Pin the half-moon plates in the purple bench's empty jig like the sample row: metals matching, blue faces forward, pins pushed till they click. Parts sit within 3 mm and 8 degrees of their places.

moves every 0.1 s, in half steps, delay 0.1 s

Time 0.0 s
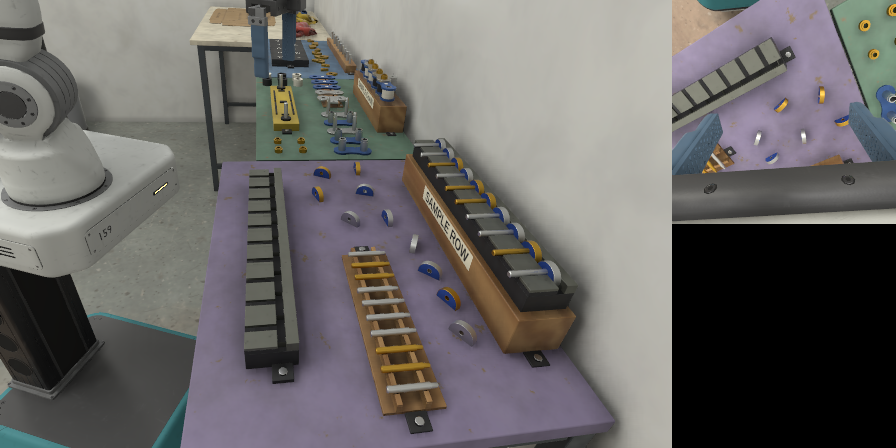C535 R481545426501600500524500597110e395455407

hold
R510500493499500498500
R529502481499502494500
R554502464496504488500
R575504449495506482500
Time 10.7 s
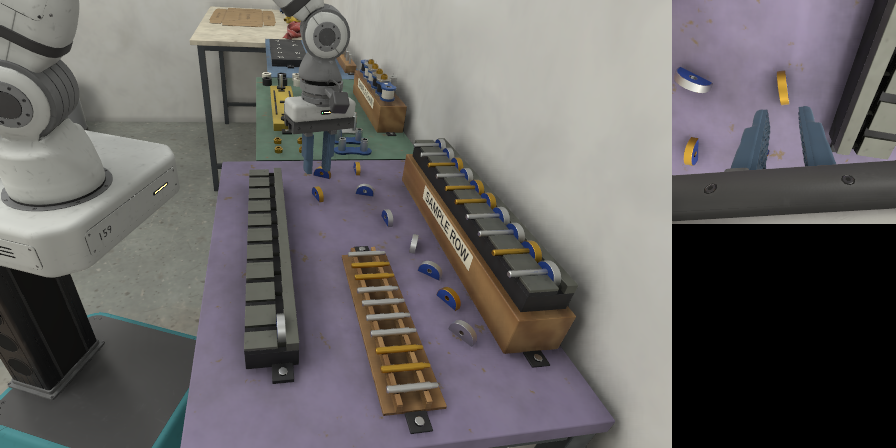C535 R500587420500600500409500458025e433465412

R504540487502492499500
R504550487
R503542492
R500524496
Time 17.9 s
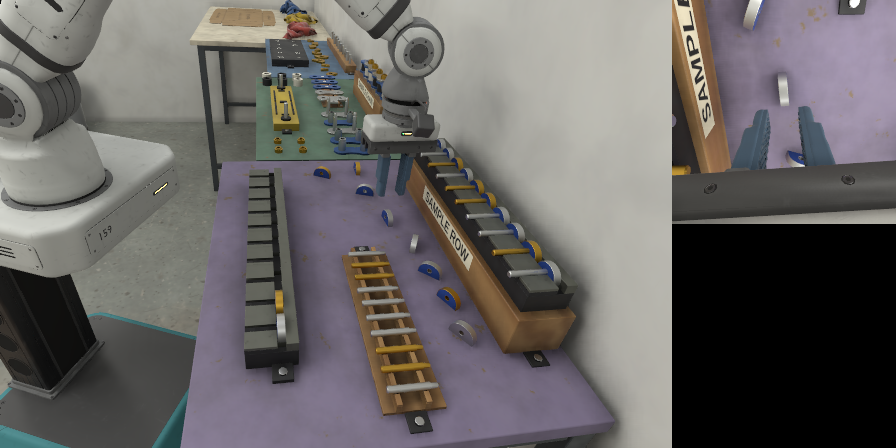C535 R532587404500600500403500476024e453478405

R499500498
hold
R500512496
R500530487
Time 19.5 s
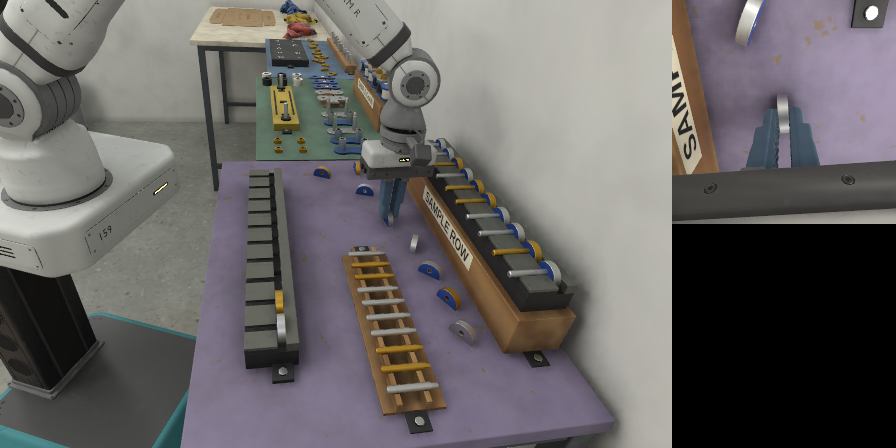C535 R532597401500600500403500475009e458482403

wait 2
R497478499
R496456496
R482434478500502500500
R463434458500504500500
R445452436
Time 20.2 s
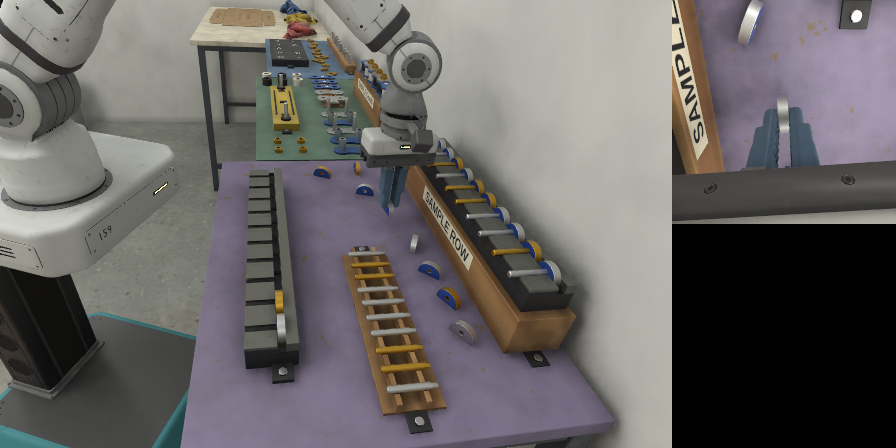C535 R530590399500600500403500475009e454479403

R433478424500504500500
R429496417501504502500
R428498415501504502500
R429498417500504500500
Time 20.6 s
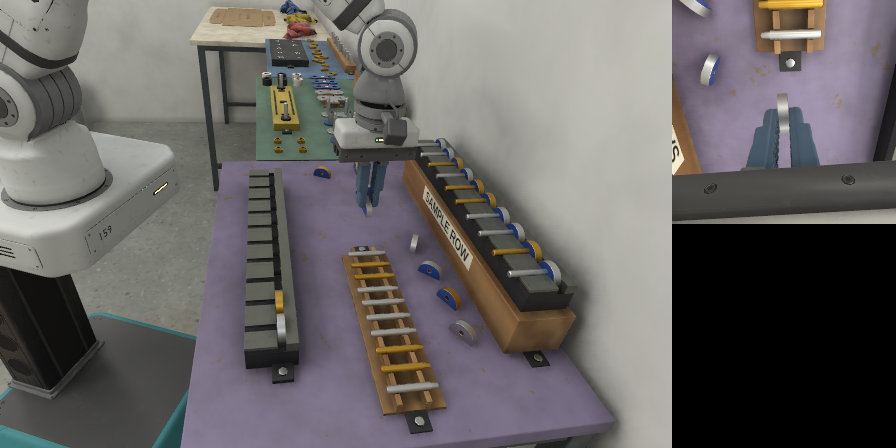C535 R518584385500600501402500478009e443471397

R427500418498504501500
R427500418498504501500
R429500417498504501500
R429502417500504500500
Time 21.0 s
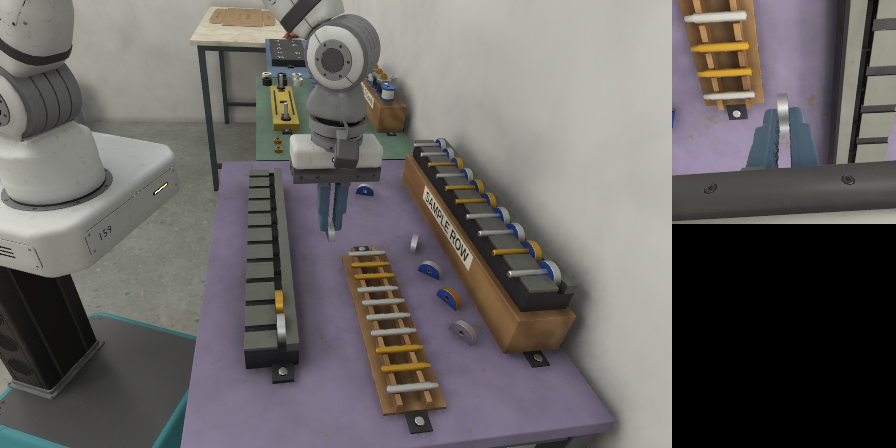C535 R504584368500600500402500481009e435467390

R434504422500504500500
R448512441
R468518463
R485514483
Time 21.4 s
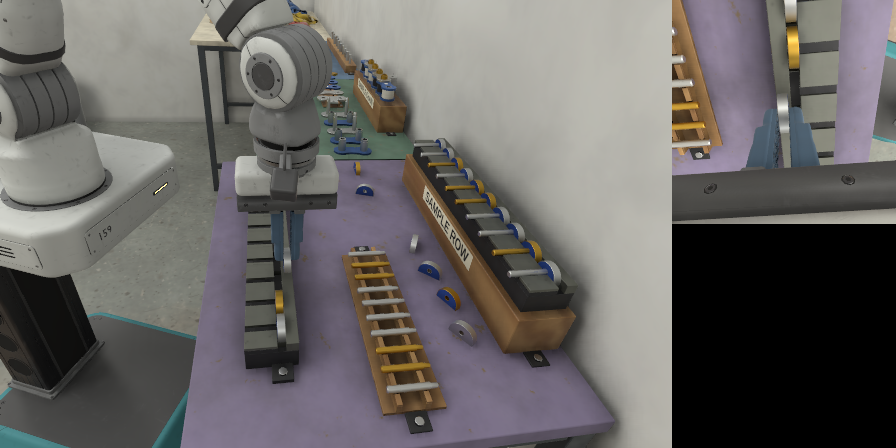C535 R491585352500600501401501484009e429465385

hold
hold
hold
hold
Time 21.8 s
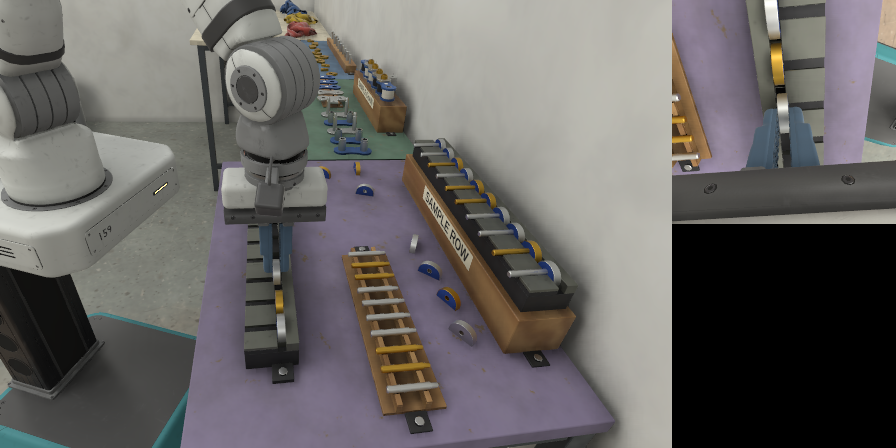C535 R489587350500600500401500483009e429466383

R500506500
R500510500
R503510501
R505506502
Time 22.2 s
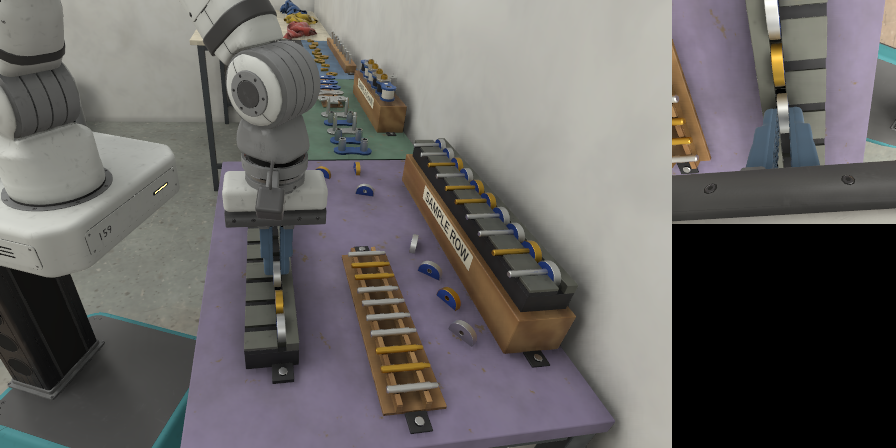C535 R489588350500600500401500483009e429466383

hold
R503504501
R502508499
R500510500
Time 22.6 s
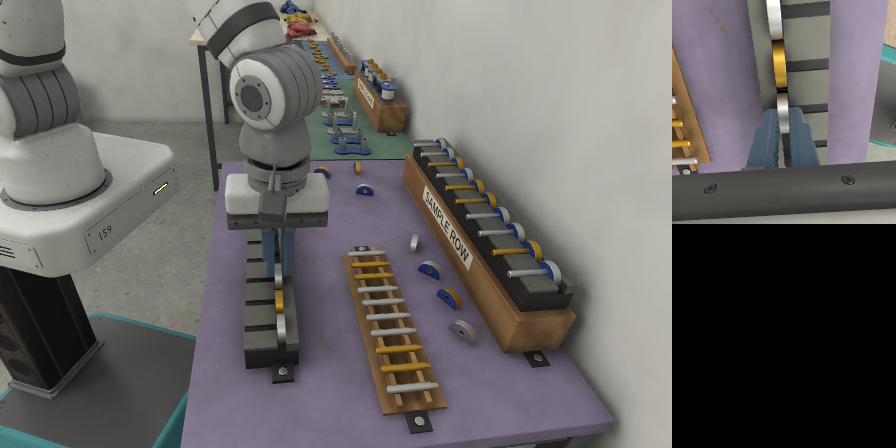C535 R490589350500600500401500484009e430467383

R500510500
R500508500500500500510
R500506500500500500507
hold
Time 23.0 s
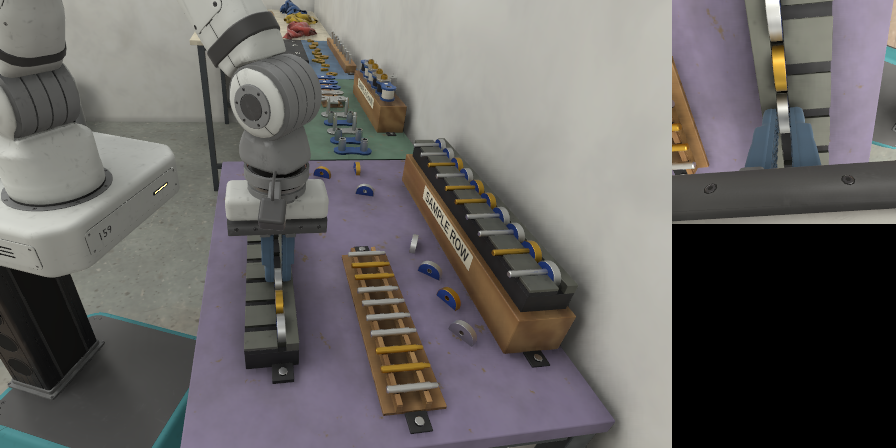C535 R490591350500600500401500483015e431467382

hold
R502500504500500500507
R504486512500502500500
R513470525500508500500
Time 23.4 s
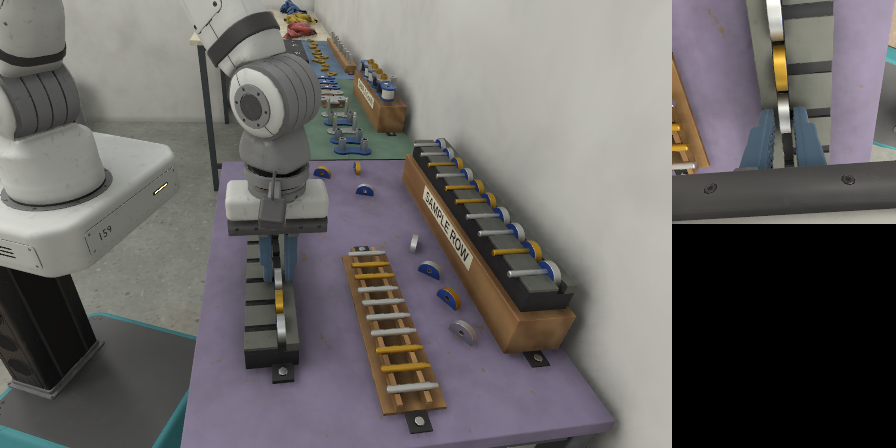C535 R490591351500600500401500484018e431467382

R529472557500530500500
R544488587501556502500
R553500605501576502500
R554500607500584500500
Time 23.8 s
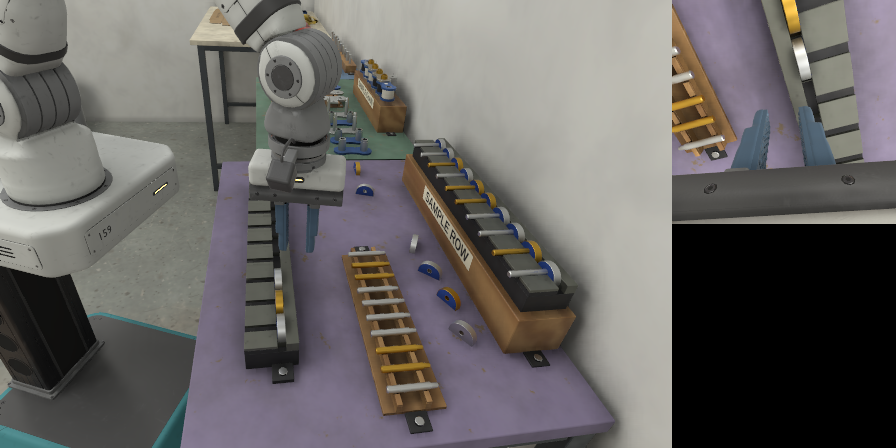C535 R497586364500600500400500510025e431466388

R551500606500588500500
R554500607500588500500
R556500606500588500500
R556498606500586500500
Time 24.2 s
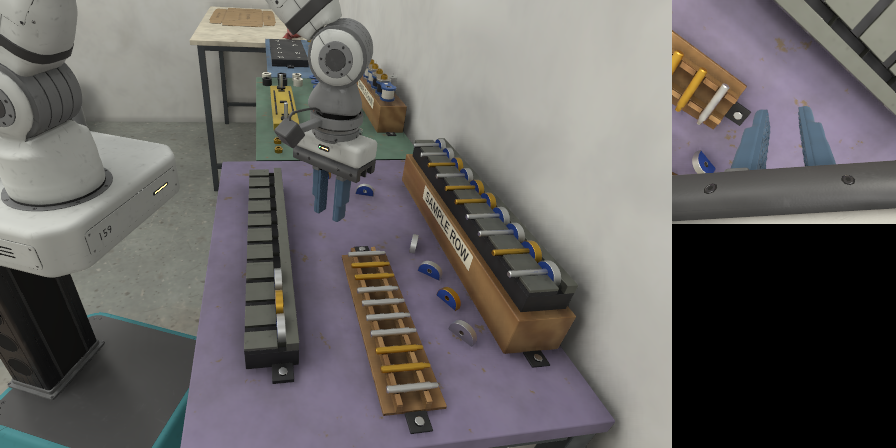C535 R507587385500600500424500564025e436467396

R554500607500588500500
R554500607500588500500
R554500607500586500500
R551500602502580499500
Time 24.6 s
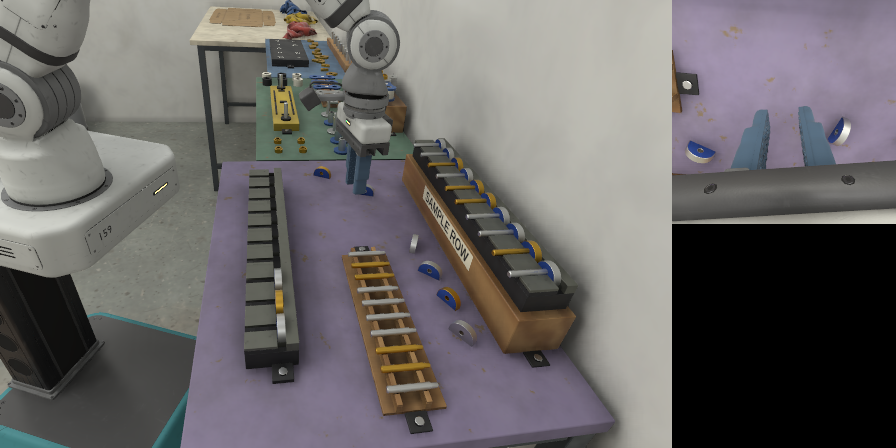C535 R518586407500600499474501596025e443471405

R541504582502558499500
R530506559502534499500
R517504529502516499500
R505502511
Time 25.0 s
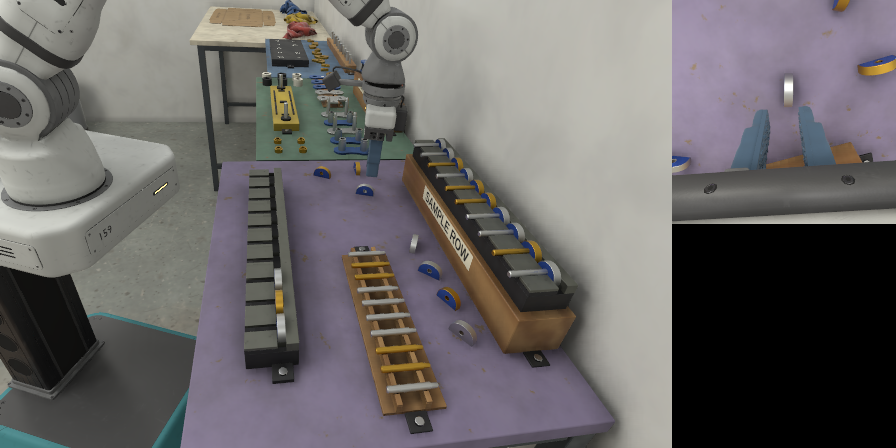C535 R525587423500600500509500600025e449475413

hold
hold
hold
R493520499500506500500
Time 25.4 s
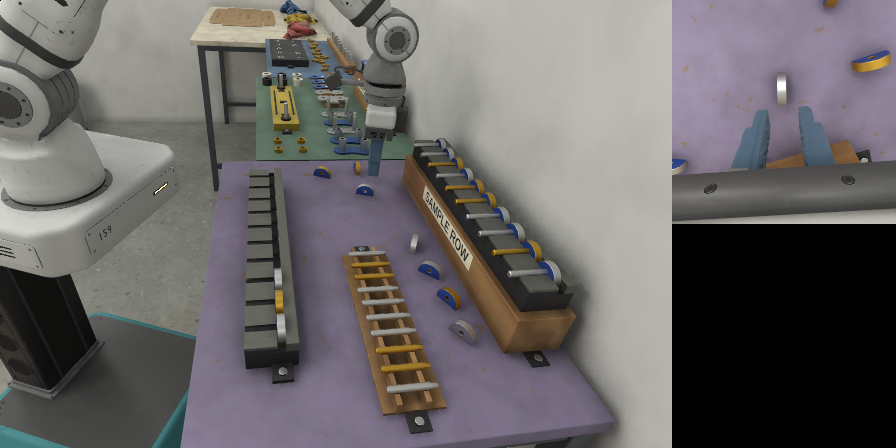C535 R526587423500600501511499599025e450476413

R484540499498512501500
R485550501498512501500
R492542502
R496526500
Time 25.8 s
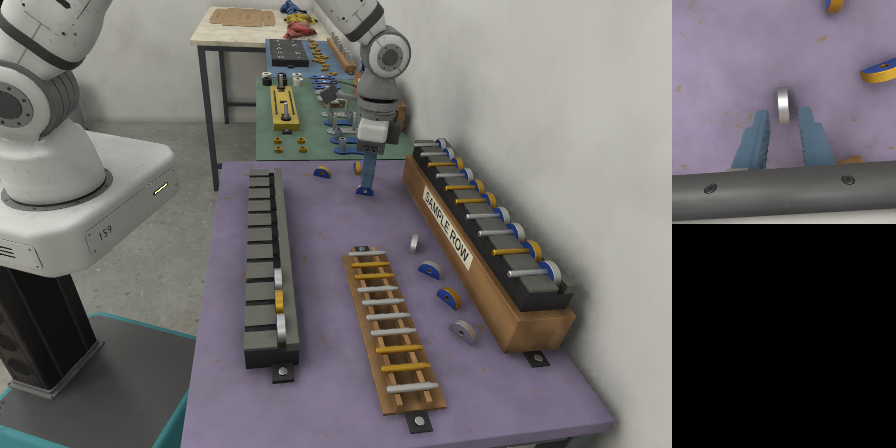C535 R523595423500600500517500599025e451477414

hold
hold
R500498500500500500475
hold
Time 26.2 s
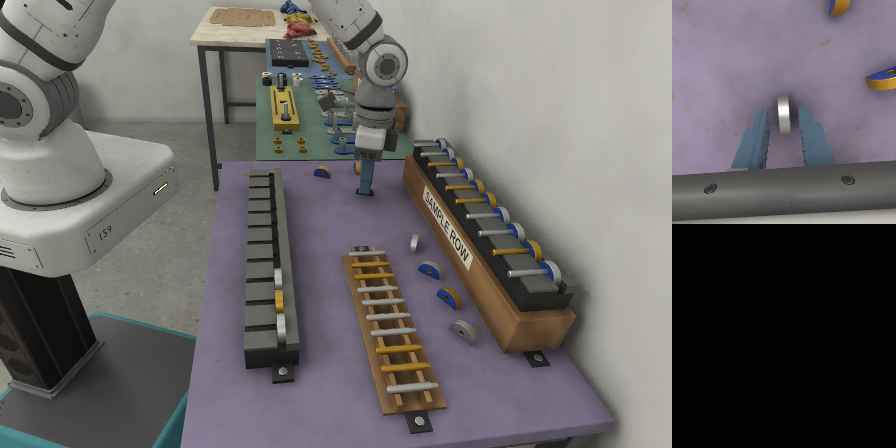C535 R523597423500600500517500599025e453478414

hold
hold
hold
hold
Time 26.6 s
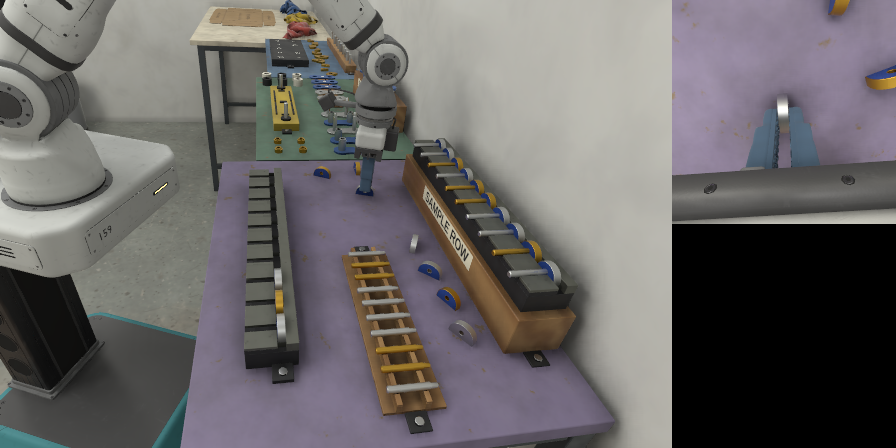C535 R523597423500600500517500599009e453478414

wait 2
R499476498500502500500
R496452493500506500500
R483432471500522500500
R467434443500540500500
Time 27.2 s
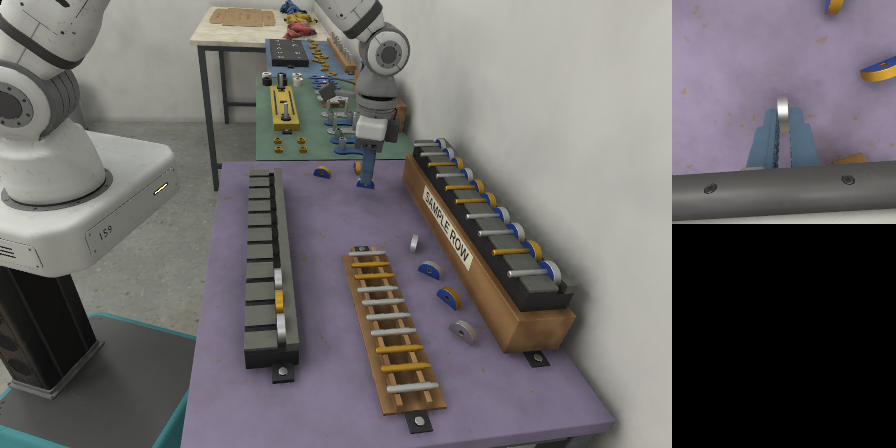C535 R523591422500600500520500598009e450476413

R454454418500554500500
R445480404500558500500
R441498400500560500500
R440500398498560501500
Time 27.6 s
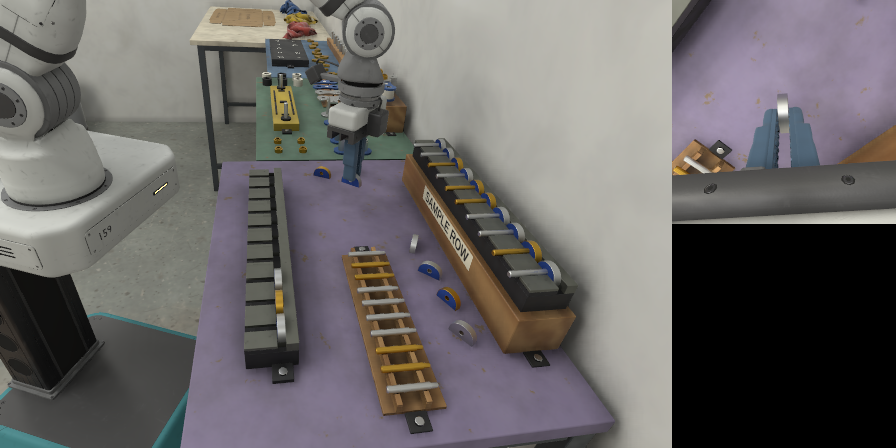C535 R513583405500600501554499584009e440469407

R440500398498560501500
R441500397498560501500
R441500397500560500500
R441498397498560501500
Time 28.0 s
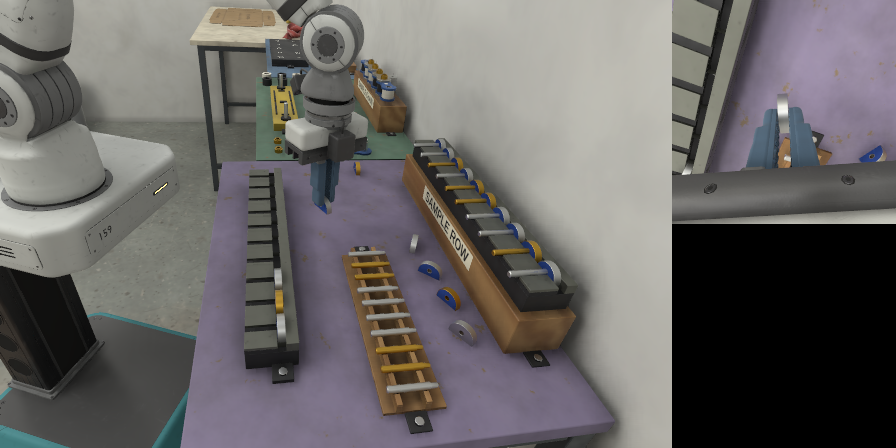C535 R502583385500600500584499554009e433465398

R442500399498556501500
R445504404498550501500
R458512425500532500500
R470518450500516500500
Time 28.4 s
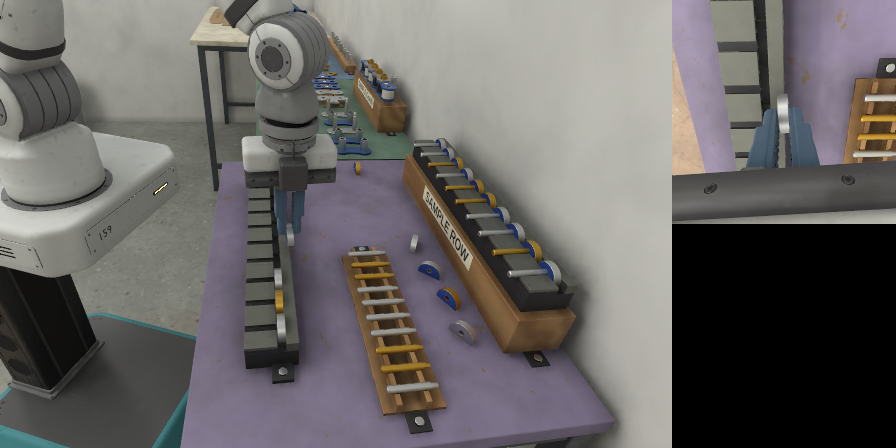C535 R490584365501600500598499520009e427463391

R487516475
hold
R500500500
hold
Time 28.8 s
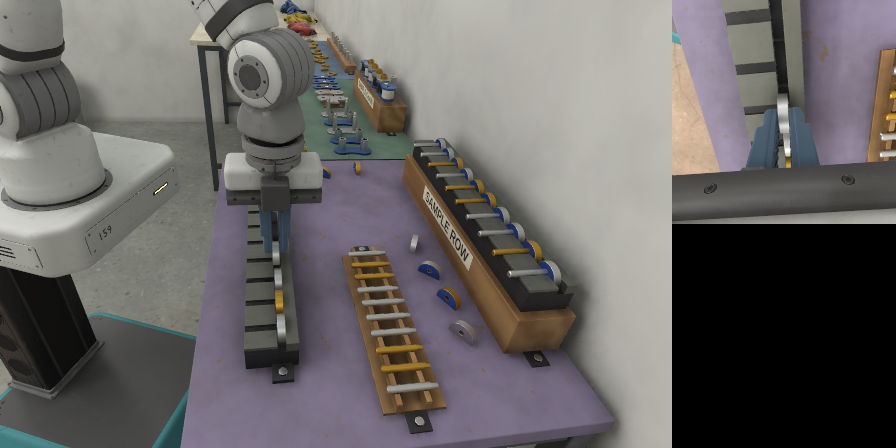C535 R488587360501600500599499516009e427464388

hold
R501504502
R501510502
R503510501
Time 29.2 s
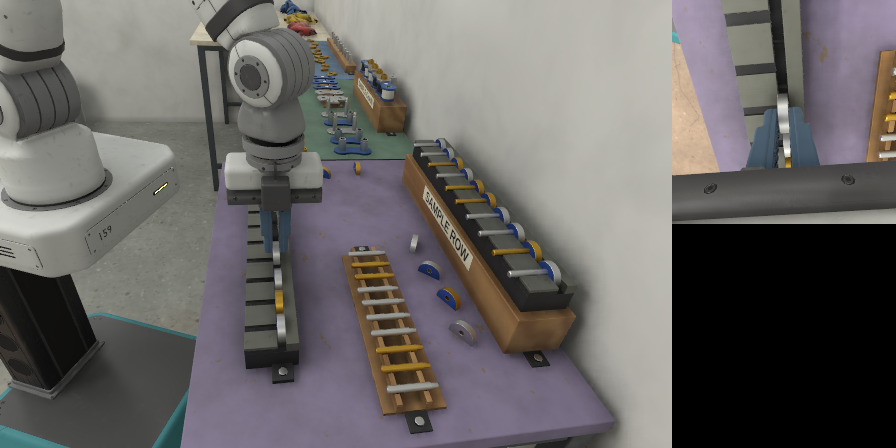C535 R488587360501600500599499516009e427464388

R504504500
R503502501
R503504501500500500500
R503508501
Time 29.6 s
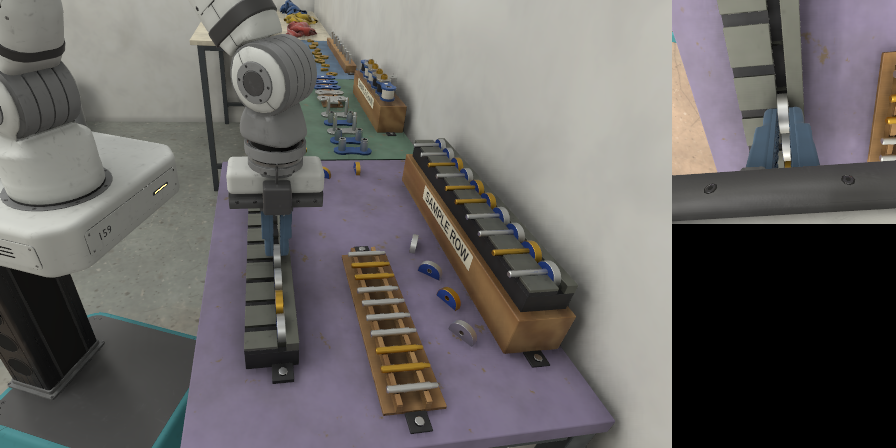C535 R488588360500600500599500516009e428465388

R502510499
R502510499
R502510499500500500510
R500506500500500500507
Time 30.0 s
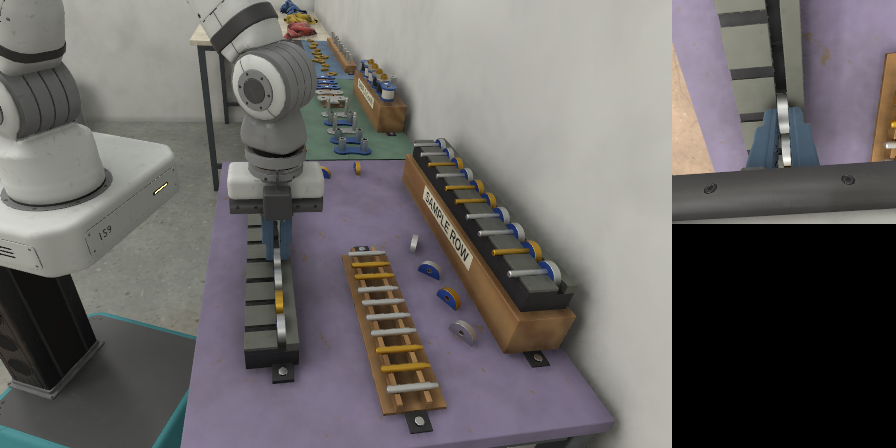C535 R488590360500600500599500516009e429465387

hold
hold
R501498502500500500509
R503482510
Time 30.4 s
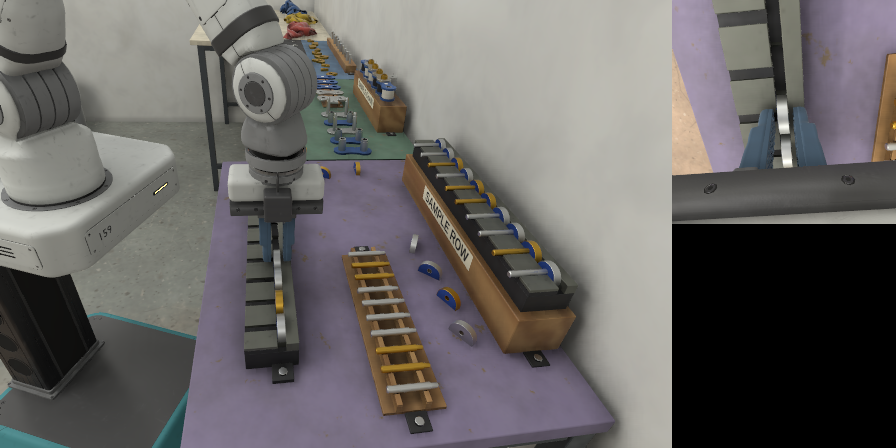C535 R488591360500600500599500516016e430465387

R506468526500498500500
R512472559500492500500
R519488591500488500500
R525500611500484500500
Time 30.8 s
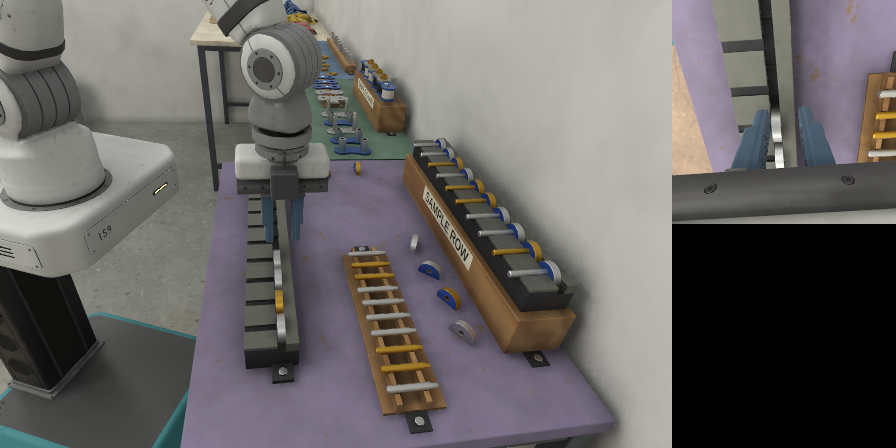C535 R490586368500600500598500519025e427464390

R524500614500482500500
R525500613502480499500
R525500613502480499500
R526500614502480499500
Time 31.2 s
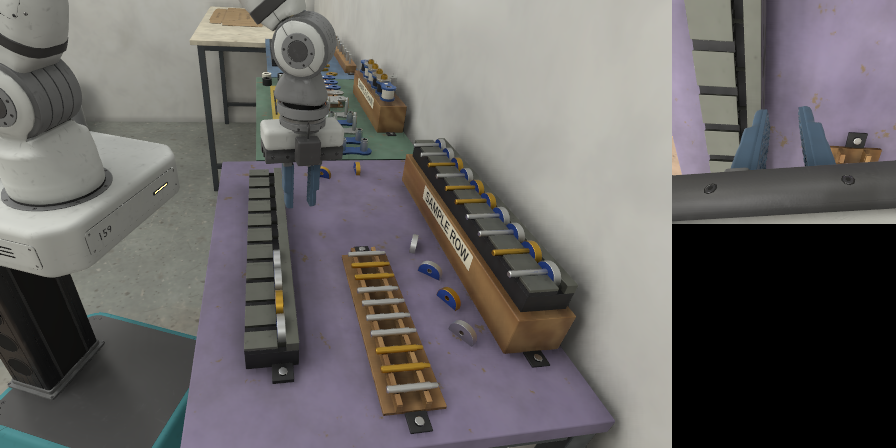C535 R495586391500600500595500532025e428463399

R524498614500482500500
R525500613500482500500
R525500613502480499500
R525500613502480499500
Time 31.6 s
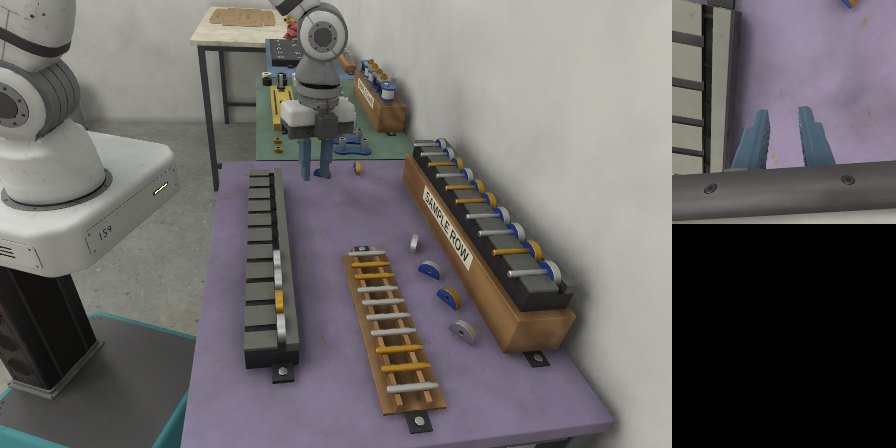C535 R500586414500600499590500544025e431464408

R523500607502482499500
R519506587501488502500
R515508560
R508506529502498499500
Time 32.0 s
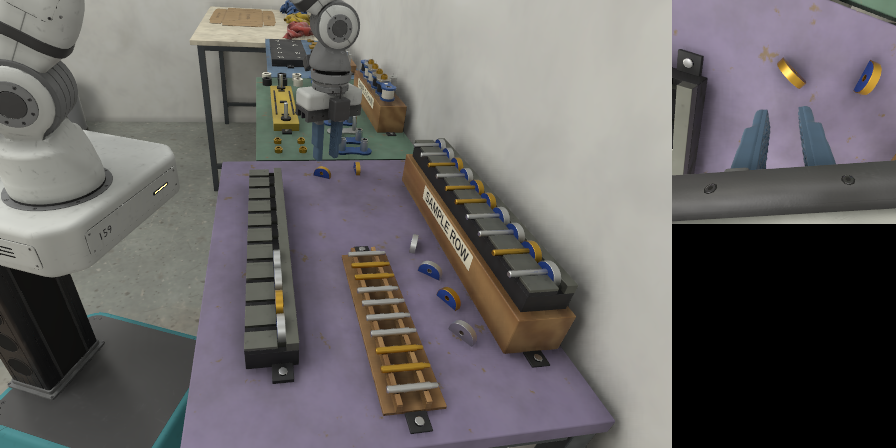C535 R503587434499600499585501553025e435467416

R503502510
hold
hold
hold
R496506504500476500500
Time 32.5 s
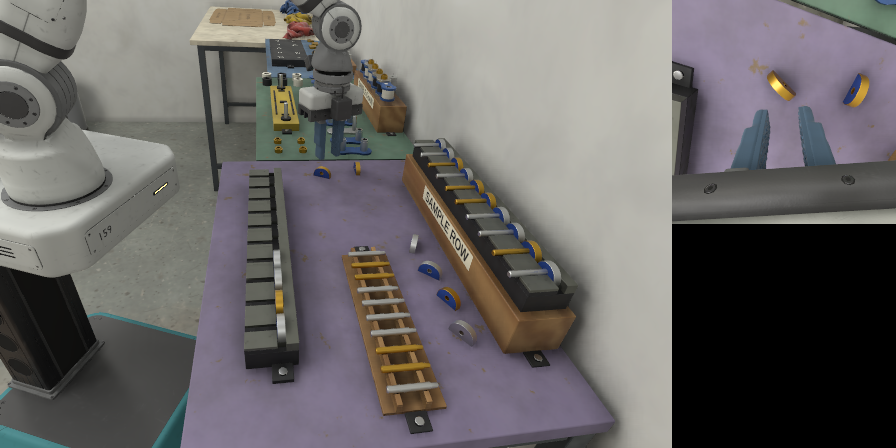C535 R504587436500600500584500554025e436468418

R494514510500450500500
R492520511500434500500
R493520508500432500500
R495520507500434500500
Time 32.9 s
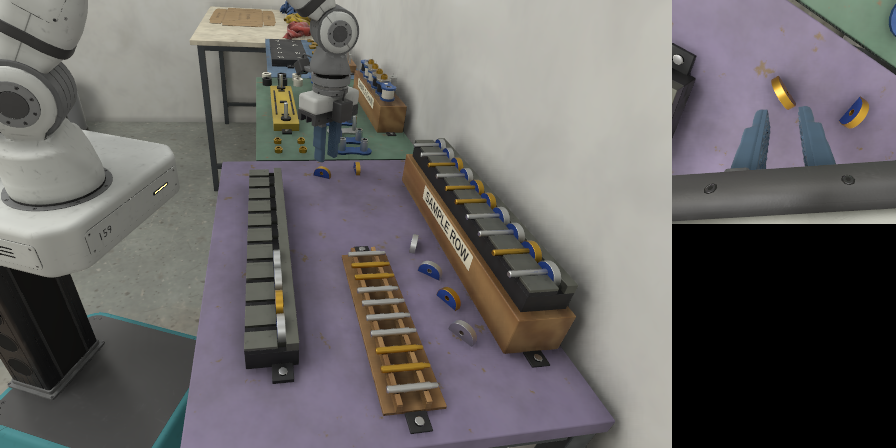C535 R503590438500600500566500575025e437468419

R496522506500440500500
R497526504500462500500
R498528501501484502475
R498518501
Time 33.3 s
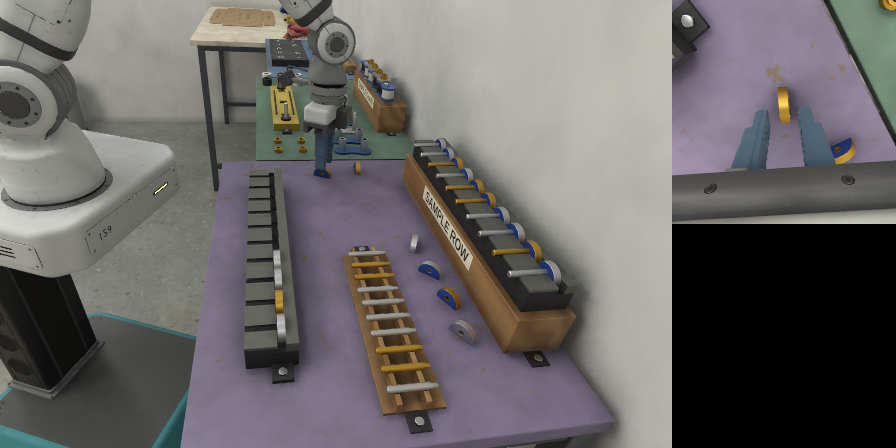C535 R502594439500600500532500595025e439470420

hold
hold
R500500500
hold
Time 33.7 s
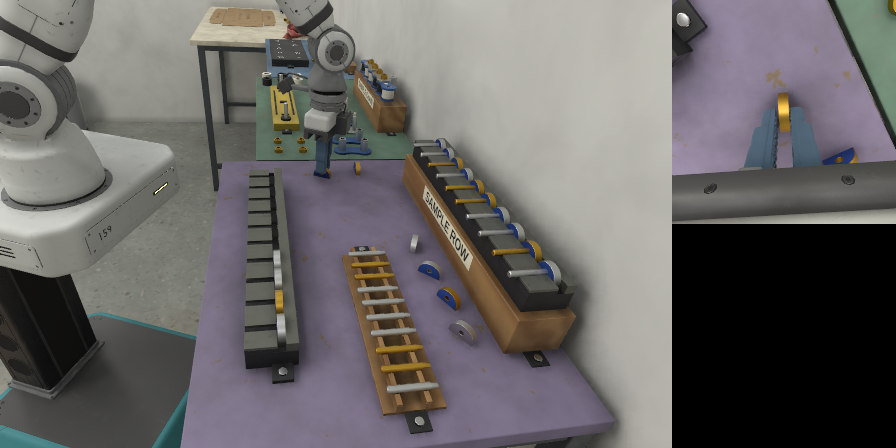C535 R502597439499600500531500595009e441471421

hold
hold
R500478500500502500500
R499454494500506500500
R493432468499520498500
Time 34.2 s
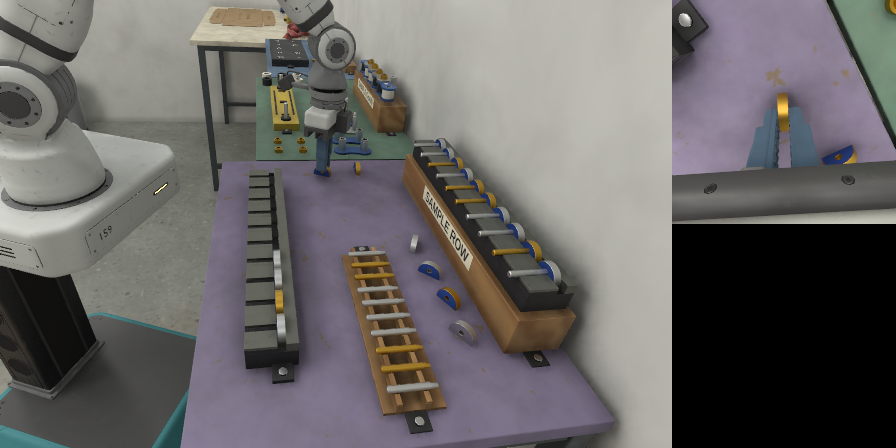C535 R502594439499600500532500595009e440470421

R485432438500536500500
R479454410500546500500
R474482395500550500500
R473498388498552501500
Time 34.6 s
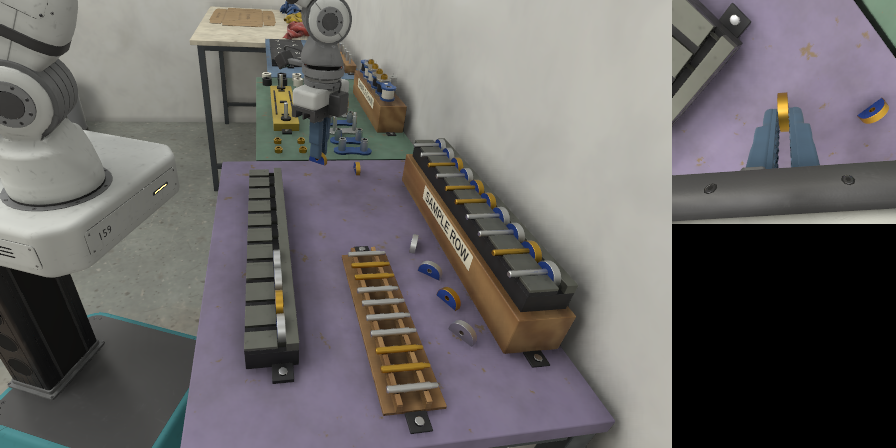C535 R499583425500600501555499584009e431464414

R472500387498554501500
R473500388498554501500
R473500388498554501500
R475500387498552501500
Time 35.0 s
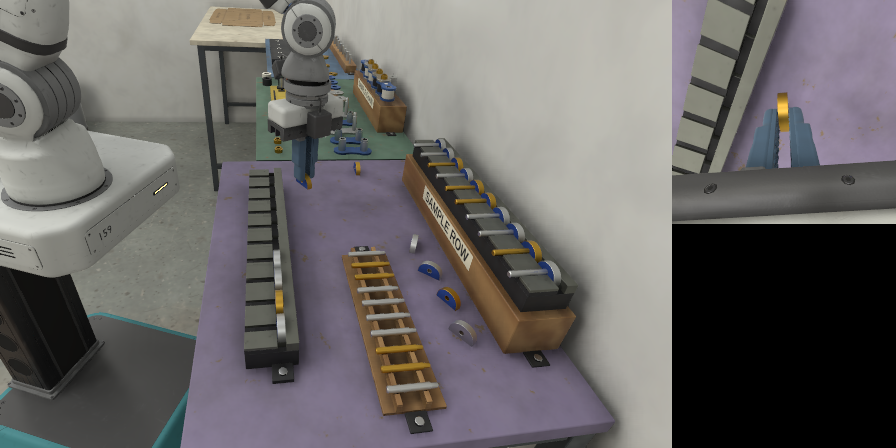C535 R494583403500600501582500558009e426462405

R472500387498552501500
R473502388498550501500
R475504394497544499500
R481512418497528499500
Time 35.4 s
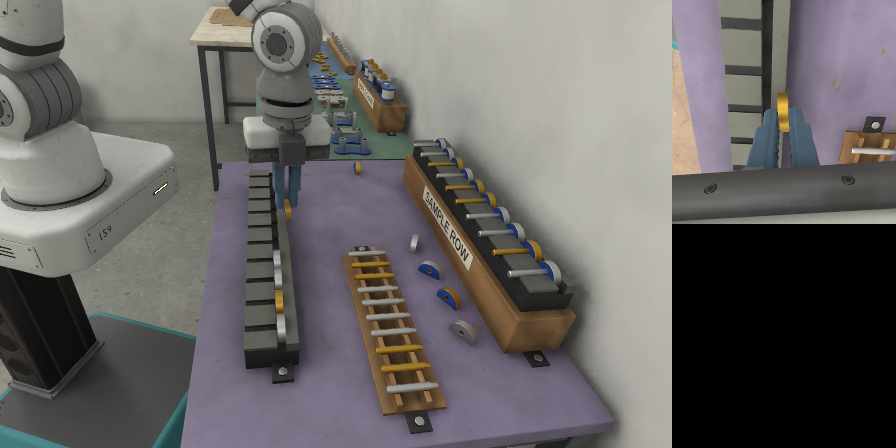C535 R489583380500600501597500526009e423461398

R487518444500514500500
R494516474
hold
R500500500
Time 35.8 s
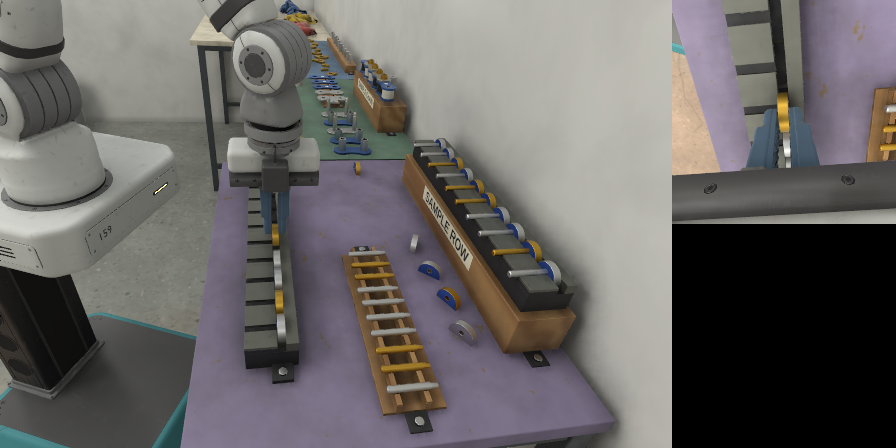C535 R486586370500600501599500516009e424462392

hold
hold
R500504500
R500508500
R502508499
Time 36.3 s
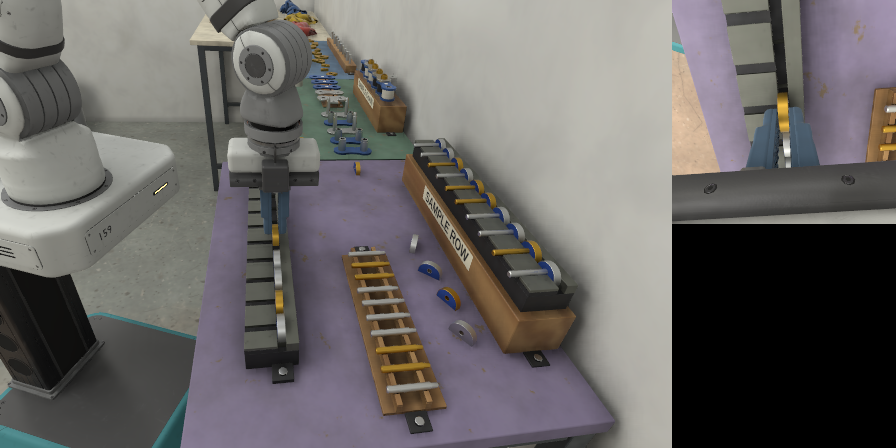C535 R487586370500600501599500516009e425462392

R503504501
R503502501
R503504501
R503508501
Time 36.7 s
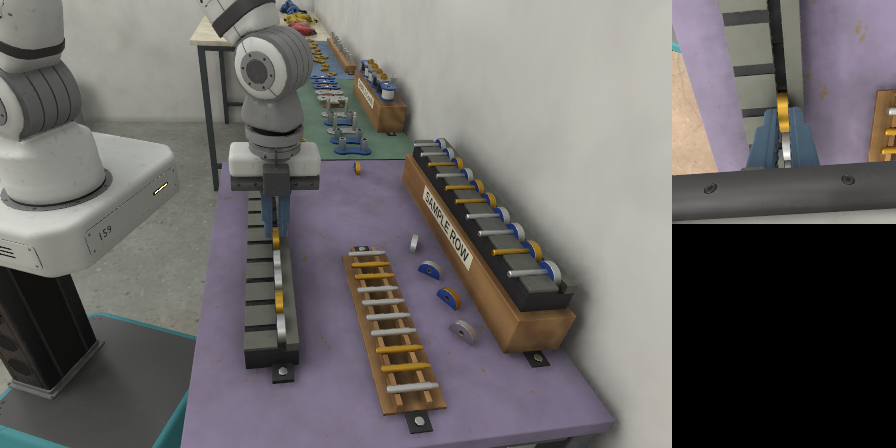C535 R487588370500600501599500516009e426463392

R500510500
R500510500
R500510500499500498510
R500506500500500500507
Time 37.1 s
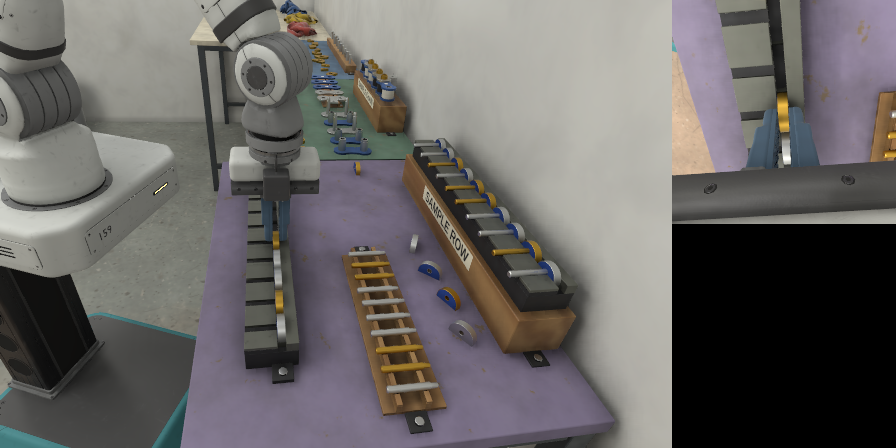C535 R487590370500600501599500516009e427463392

hold
R500500500
R501498502500500500508
R505482511
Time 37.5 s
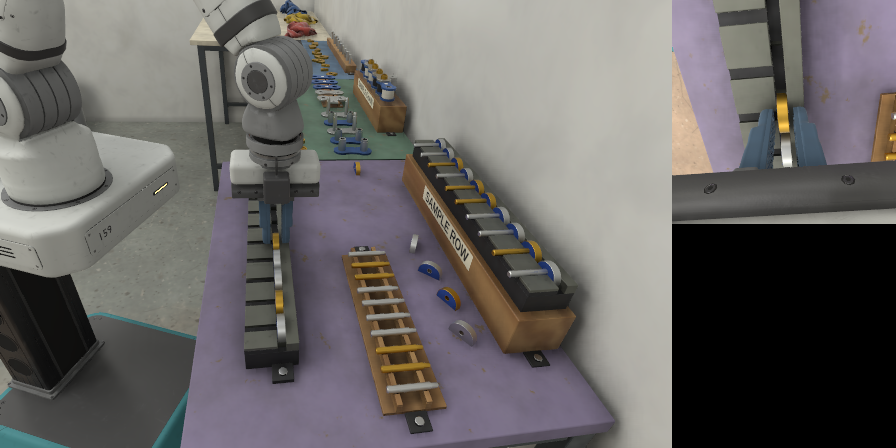C535 R487590370500600501599500516016e428464391

R511468526
R527472558
R542488588500502500500
R551500606
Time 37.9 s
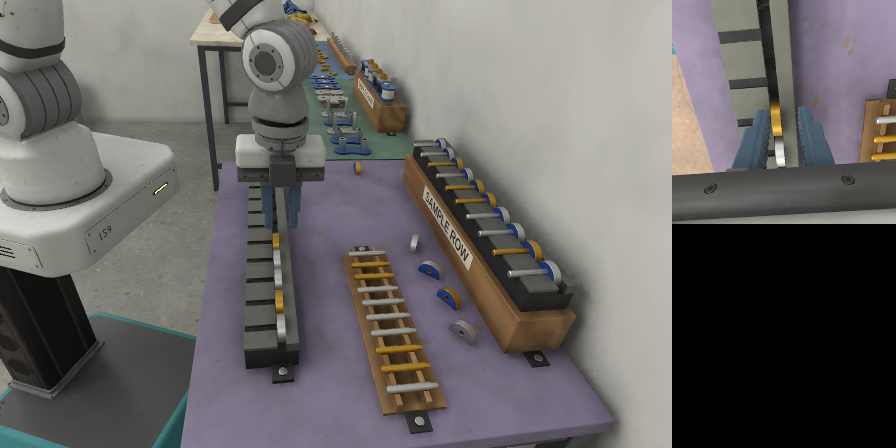C535 R489586375500600500599500516024e426462394

R550502609500502500500
R550500609500502500500
R551500611500504500500
R553500610
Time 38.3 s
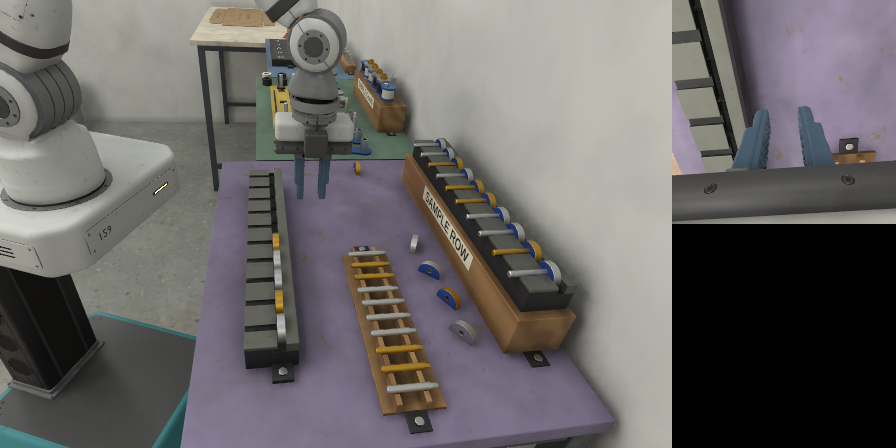C535 R499586397500600500599500515024e431464402

R552500608
R552500608502502499500
R552500608
R550500609500502500500
